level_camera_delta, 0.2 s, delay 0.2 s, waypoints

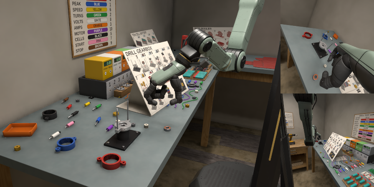R 88 340 823, 0 100 1, -100 0 -10, 28, tips 22 23 129, 22 87 130, 8 53 90, -13 49 80. Base. Camera 443, 0 34 94, 100 -1 0

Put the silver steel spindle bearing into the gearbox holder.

R519557510500480500496t500504500i500499500m500500500r500500500 B501500500
